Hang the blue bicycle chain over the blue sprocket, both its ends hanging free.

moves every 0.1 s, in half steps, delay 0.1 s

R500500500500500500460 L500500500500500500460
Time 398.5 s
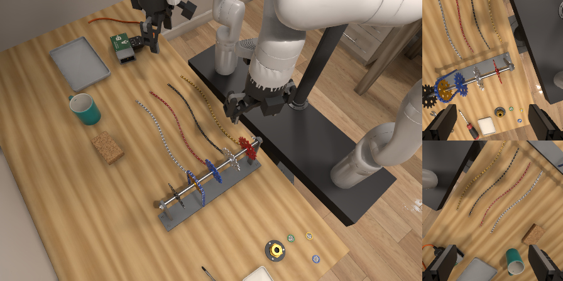C563 R470635396500600499471499404086e515565460 L527635338498600501596502527085e607566339

R500504496499502498460 L500502496503500501460
R500508489496504495460 L499504487506498504460
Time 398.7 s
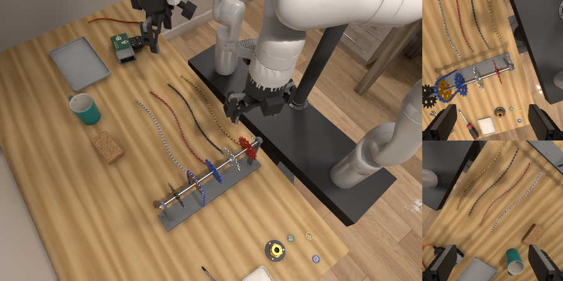C563 R471635396500600499471499404086e515565460 L527635338498600502596502527085e607566339

R497518477493508488500 L499510472511494506500
R497528464487514481460 L500516461519492509500
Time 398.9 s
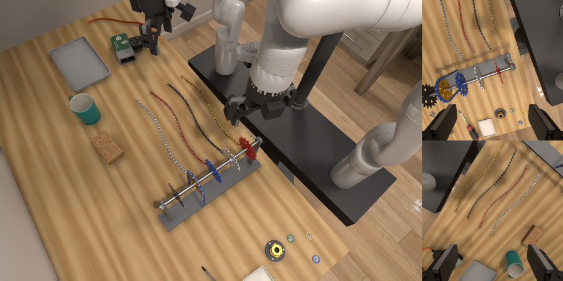C563 R471636394503600497469498405078e515565459 L527636336496600504596503528082e608566338

R497540449483516477460 L500524441525490511460
R497548438482518475500 L500528426527490512469
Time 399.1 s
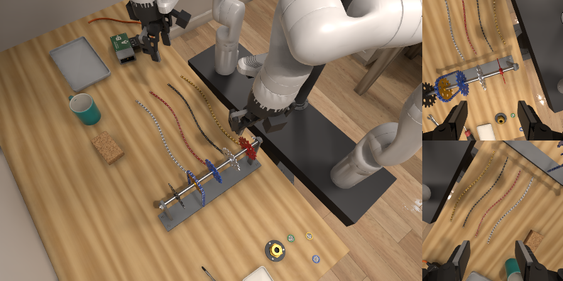C563 R470640389511599492463496407050e513565456 L527638331492599512595504531056e609566337

R495554430482518475500 L497534418528490514500
R496556427482518475500 L498538416528490514500
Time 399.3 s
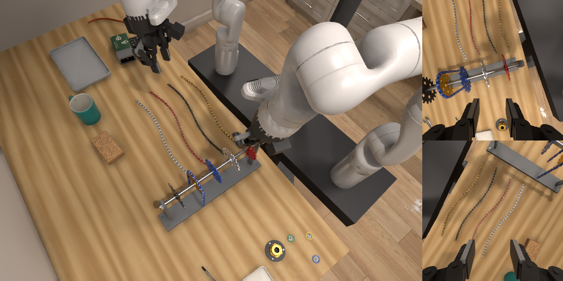C563 R470646382519597485457495410046e510566452 L527641322487597521593505535032e610566335

R498556426481520476500 L494542417527490512500
R499558424481520476500 L490546419527490512500
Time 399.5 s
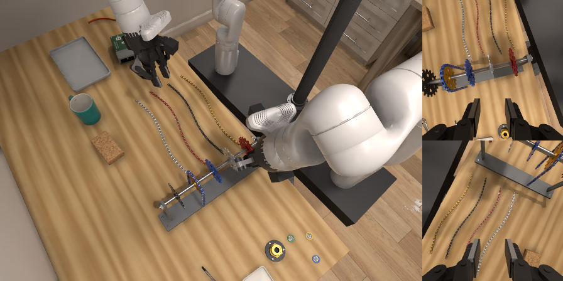C563 R469652374526594477450493414032e505567447 L526646313482593530592505539032e608566332

R502558425481520476500 L488552424527490512500
R507558427481520476500 L484556428528490514500
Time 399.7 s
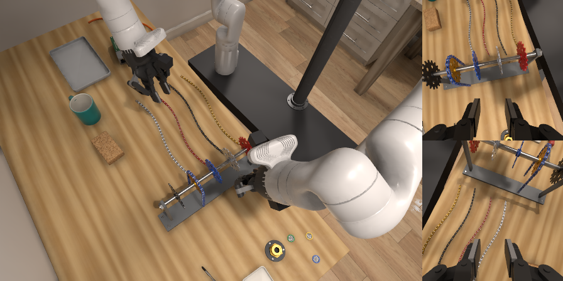C563 R470658366533589469443493418032e501569443 L525651305476589539590505543032e603568327

R510556428481520476500 L476564441528490514500
R513556426481518476500 L470570452527490512500
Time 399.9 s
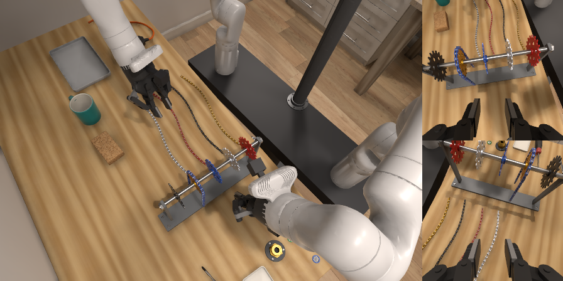C563 R470664358538584461437493423032e496571439 L523657297471583547588505547032e597570319

R516556427481518476500 L465576465527488512500
R521554429481520476500 L460578478527488512500e448548427
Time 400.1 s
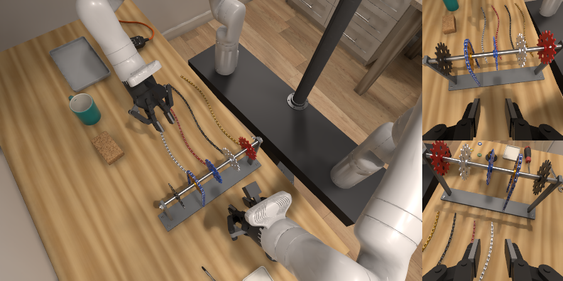C563 R472671349543577453431494428032e492573435 L519665292465577554586504550032e591574311

R524546439481520476500 L462568488525490513500e456548434
R519540450481518478500e464524472 L465558496524490514500e464546439
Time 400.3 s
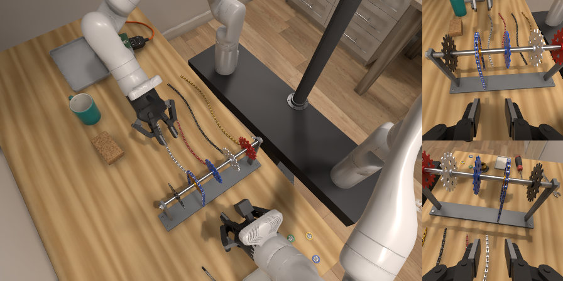C563 R474676342546570445426496433032e487576431 L515673290460569560584502554032e585580302

R514528463485516480500 L475542498520492511500
R509516476490512487500 L485526500514494507500
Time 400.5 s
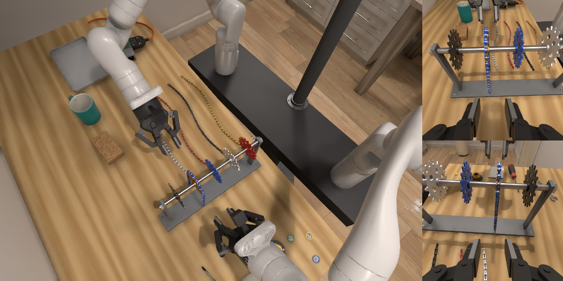C563 R477681336548561437421500439032e481580426 L511680289454560565582501557032e580587293

R504508489493506494500 L492512501
L498504501503498501500
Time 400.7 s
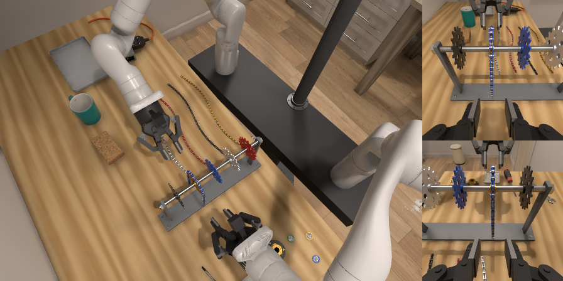C563 R477682335548558434419500441032e480581426 L510682289452558566581500559032e579588291

R502500499
hold
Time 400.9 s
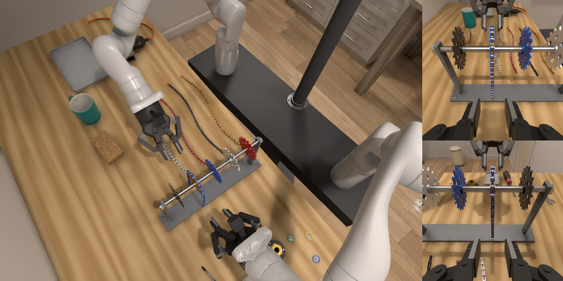C563 R477682335548558434419500441032e480581426 L510682290452557566581500559032e579588291

hold
hold
R503502497 L495504504
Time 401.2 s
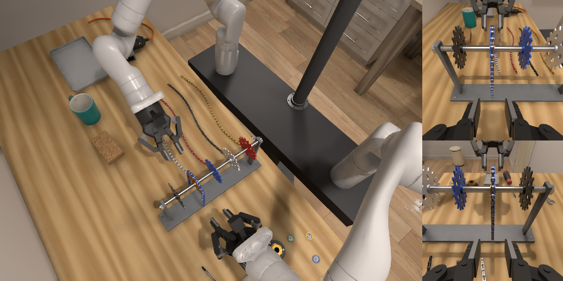C563 R477682335548558434419500441032e480581426 L510682290452557566581500559032e579588291

R507508490 L493508510
R513518481 L487516519
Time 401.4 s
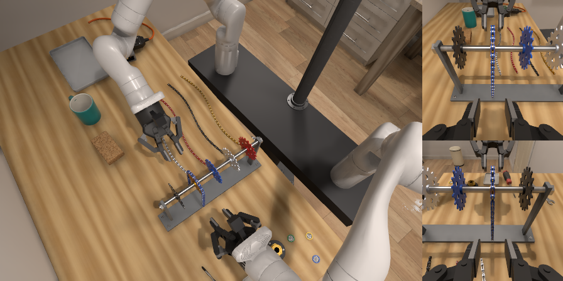C563 R477682334548558434419500441032e480581426 L510683290452557566581500559032e579588291

R519522474 L481522526
R524528470 L478528534
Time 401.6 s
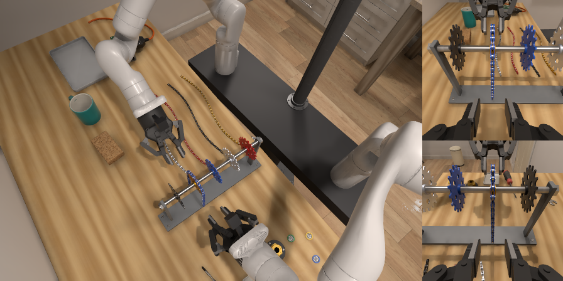C563 R479684332548558434419500441032e479582424 L508684292452557566581500559032e578589291

R525530467 L477530536
R524530465 L476530535
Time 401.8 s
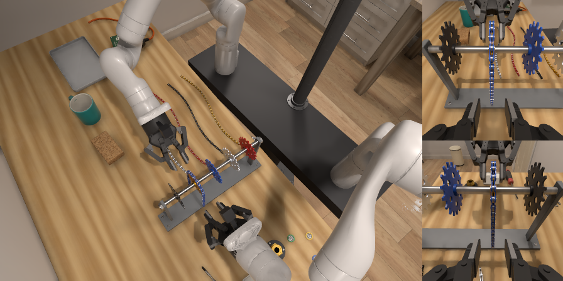C563 R482688328548558434419500441032e479583422 L505688296452557567581500559032e577589292

R523528468 L478528534
R519522474 L481522526
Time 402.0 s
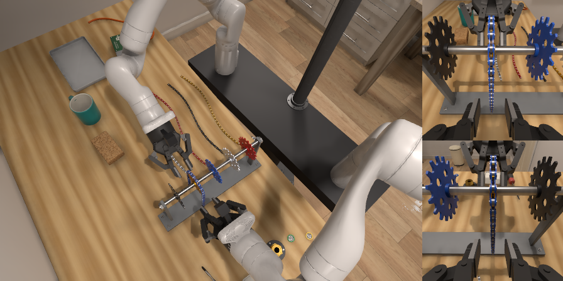C563 R485691324548557434419500441032e478585418 L503691300452557567581500559032e574590293

R517520479 L483518521
R509510485 L489512516
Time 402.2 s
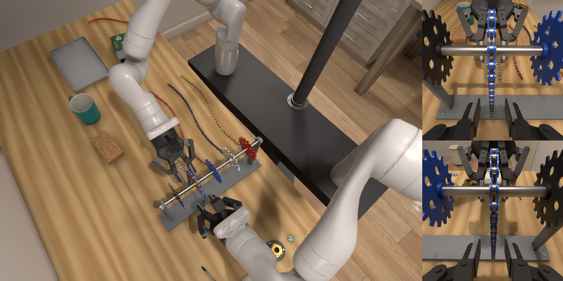C563 R487694321548558434419500441032e478587415 L500694303452557567581500559032e572592293

R509510491 L493508510
R505504496 L497504503
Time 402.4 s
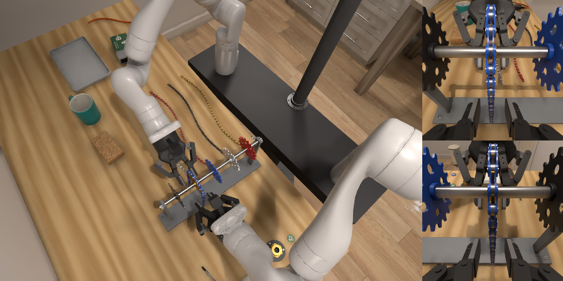C563 R488695320548558434419500441032e478588414 L500695304452557566581500559032e572592293

hold
hold
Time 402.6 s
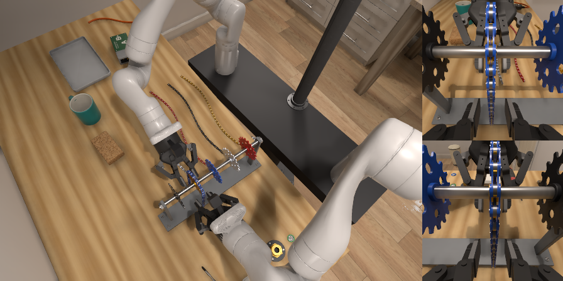C563 R488695320548558434419500441032e478588414 L499695305452557566581500559032e571592294

R498498501500500500468 L500500500500500500468
hold
hold
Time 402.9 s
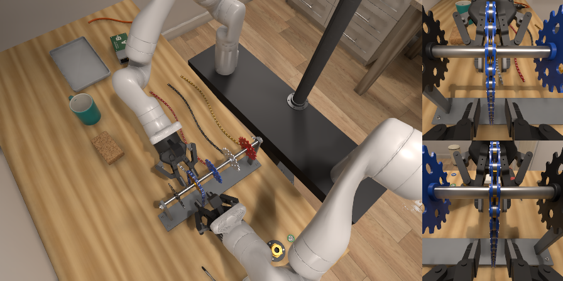C563 R488695320548558434419500441032e478588414 L499695305452557566581500559032e571592294

hold
hold
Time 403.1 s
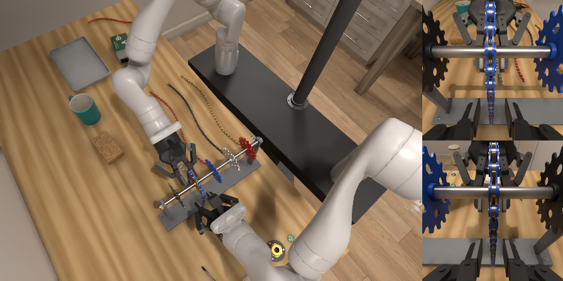C563 R488695320548558434419500441013e478588414 L499695305452557566581500559024e571592294

hold
hold
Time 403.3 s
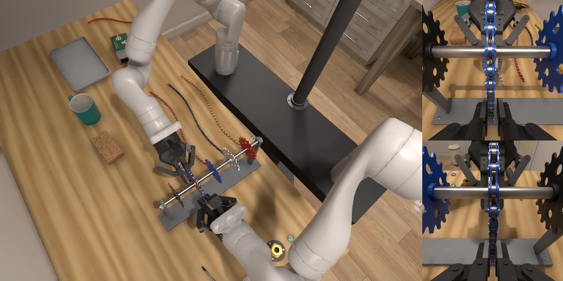C563 R488695320548558434419500441006e478588414 L499695305452557566581500559006e571592294

hold
hold
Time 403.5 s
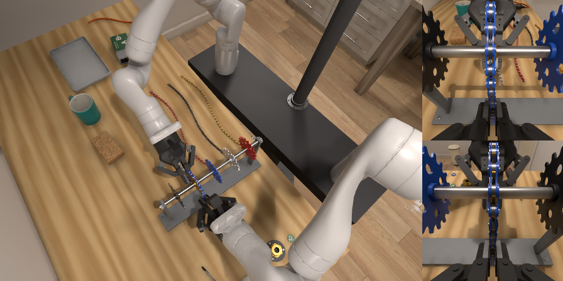C563 R488695320548558434419500441006e478588414 L499695305452557566581500559005e571592294

hold
hold
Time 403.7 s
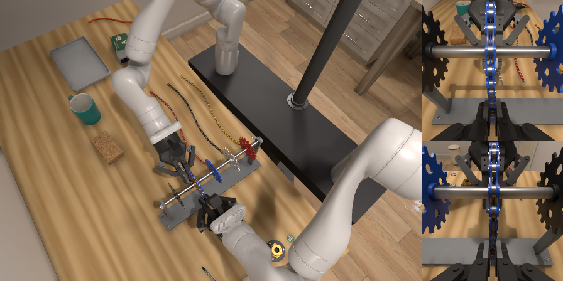C563 R488695320548558434419500441006e478588414 L499695305452557566581500559005e571592294

R494498507 L505498491
R488496516 L512494484
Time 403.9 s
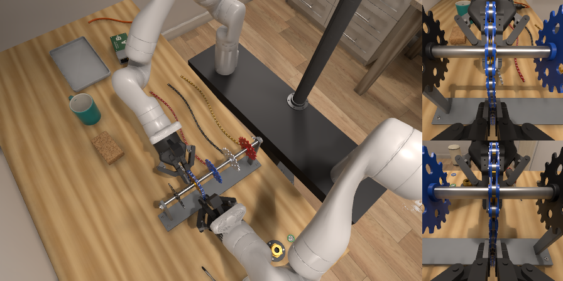C563 R488695320548558434419500441006e478588414 L499695305452557566581500559005e571592294

R478486529 L521486469
R473476538 L527476462
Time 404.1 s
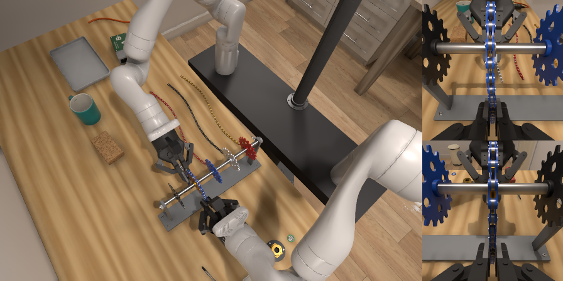C563 R486694322548558434419500441006e478588415 L501694302452557566581500559005e572592293

R469462540 L530462458e521488497
R474452535 L526452465500500500500e521484504
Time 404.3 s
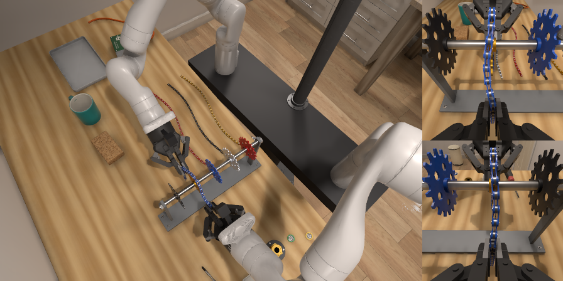C563 R483691327548557434419500441006e477586418 L504691298452557566581500559005e575591292

R479446527 L521446473e523482507
R483446521 L514446478
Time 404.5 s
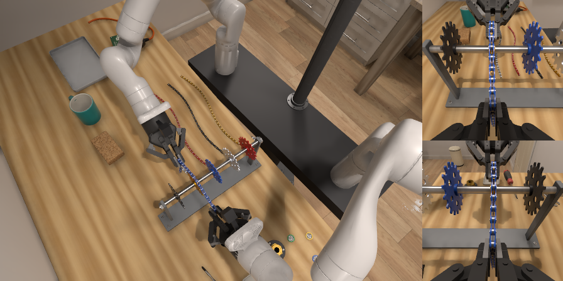C563 R481685330548557434419499441006e479583422 L507685294451557566581500559005e577589292

R487446515 L510446483
R491448510 L509448490
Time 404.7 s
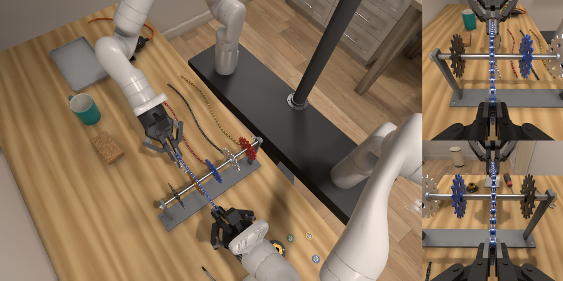C563 R479679332548558434419500441006e481580426 L508679292452557566581500559005e579587293

R497456508 L507454495
R501464508e521488513 L509466500
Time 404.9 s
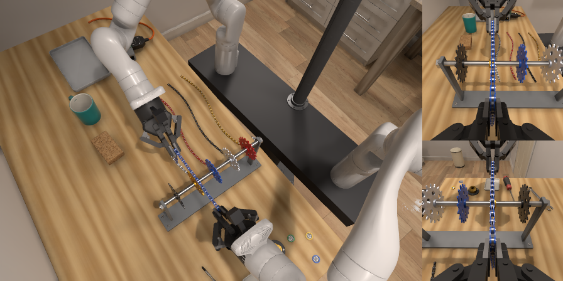C563 R479672333548558434419500441006e484577430 L509672292452558566581500559005e583584295

R512480512 L517480508
R523492518 L526492515
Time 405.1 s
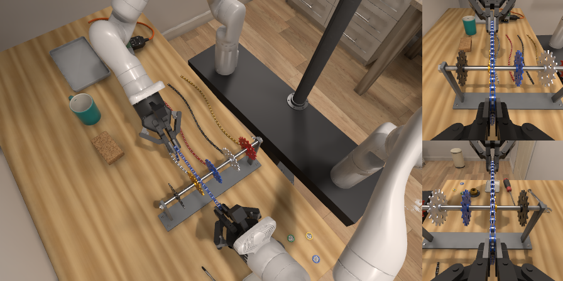C563 R479670334548558434419500441006e485577430 L510670293452557566581500559005e584583296

R528500523 L532498519
R530498524 L533502520
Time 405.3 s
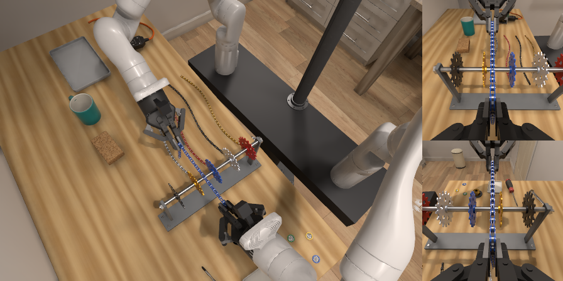C563 R482670336548558434419500441006e487575432 L513669295452557566581500559005e586582298

R524500520 L526500515
R514500511 L517500508
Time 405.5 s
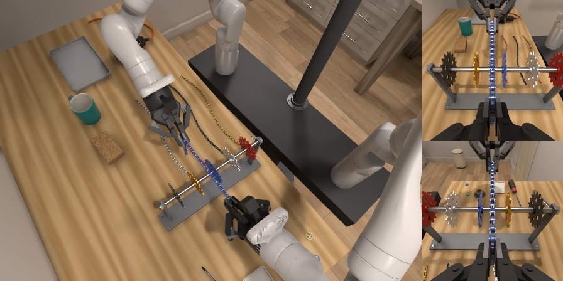C563 R486670339548558434419500441006e489574434 L516670297452557566581500559005e588580300

R505502507
R502500504
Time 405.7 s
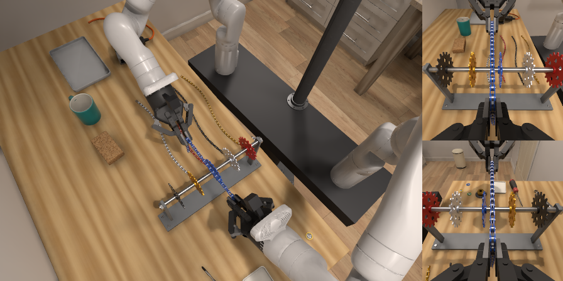C563 R487670339548558434419500441006e491573435 L518669298452557566581500559005e589579300

L501502497
hold
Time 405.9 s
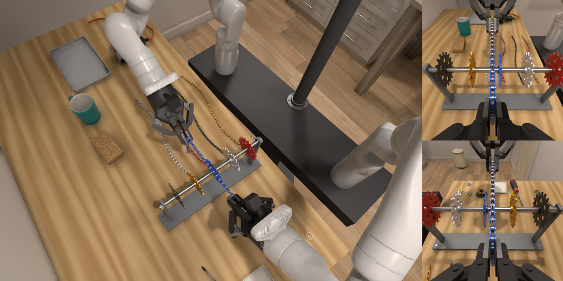C563 R487670340548558434419500441006e491573435 L518669298452557566581500559005e589579301

hold
hold
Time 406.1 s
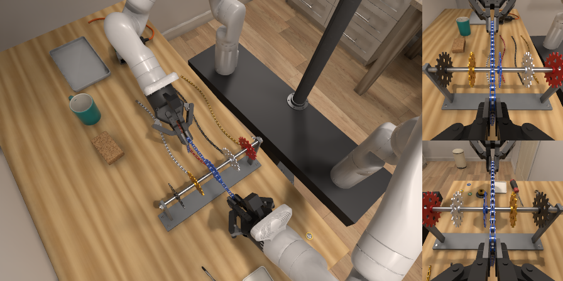C563 R487670340548558434419500441006e491573435 L518669298452557566581500559005e589579301

hold
hold
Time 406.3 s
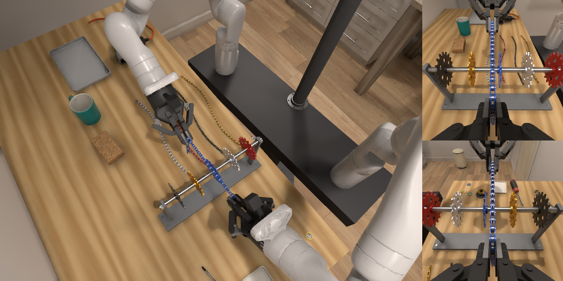C563 R487670340548558434419500441006e491573435 L518669298452557566581500559005e589579301

hold
hold
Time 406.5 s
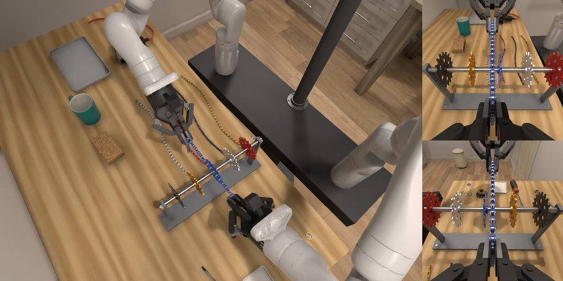C563 R487670340548558434419500441006e491573435 L518669298452557566581500559005e589579301

R502500504 L504502500
R507502506 L510502502
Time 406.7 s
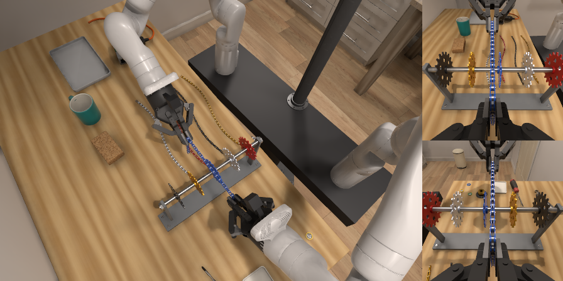C563 R487670340548558434419500441006e491573435 L518669298452557566581500559005e589579301

R511508510 L514508507
R515516513 L517518508
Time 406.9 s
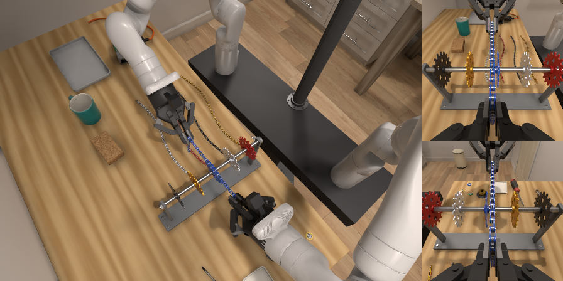C563 R489670341548558434419500441006e491573436 L519670299452557566581500559005e590578301

R511522510 L513524505
R504526505 L507526501
